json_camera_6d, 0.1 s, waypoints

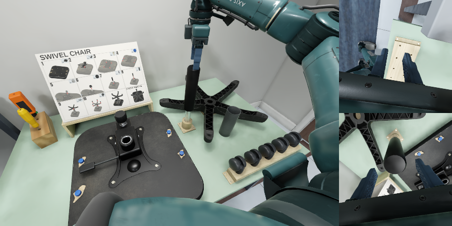R 93 -191 518, 0 72 69, -2 69 -72, 75. L -501 384 219, 0 72 69, -38 -64 67, 30. Base. Head -22 44. Camera 590, 0 -72 -69
{"right": {"position": [0.093, -0.191, 0.518], "rotation": [1.000, 0.016, -0.018, -0.024, 0.689, -0.725], "gripper": 0.075}, "left": {"position": [-0.501, 0.384, 0.219], "rotation": [-0.924, 0.263, -0.277, -0.382, -0.640, 0.667], "gripper": 0.030}, "base": [0.000, 0.000, 0.000], "head": [-0.391, 0.763]}

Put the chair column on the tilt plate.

{"right": {"position": [0.093, -0.167, 0.542], "rotation": [1.000, 0.017, -0.018, -0.024, 0.689, -0.725], "gripper": 0.075}, "left": {"position": [-0.501, 0.385, 0.219], "rotation": [-0.928, 0.255, -0.271, -0.372, -0.640, 0.672], "gripper": 0.030}, "base": [0.000, 0.000, 0.000], "head": [-0.389, 0.764]}
